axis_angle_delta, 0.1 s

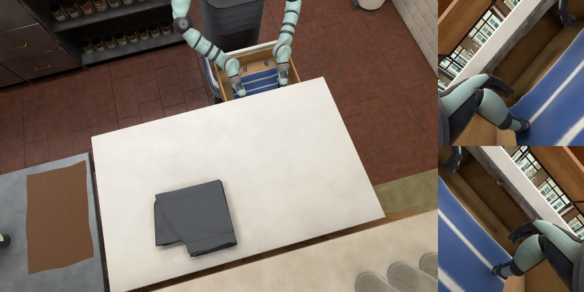R 579 -92 740, 37 5 -93, 92 11 37, 56, tips 13 5 105, 18 73 105, 3 73 105. L 576 115 740, 36 -4 -93, -92 11 -37, 56, tips 13 -5 105, 18 -73 105, 3 -73 105. Base. Camera 1134 -327 1943, -28 4 -96, 25 97 -4

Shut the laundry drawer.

right position: -0.4 0.0 0.4; gripper: 5.6; thumb: 0.1 0.0 -0.1; index: 0.0 0.0 0.0; middle: 0.0 0.0 0.0
left position: -0.3 0.0 0.3; gripper: 5.6; thumb: 0.0 0.0 0.0; index: 0.0 0.0 0.0; middle: 0.0 0.0 0.0
base: 0.0 0.0 0.0
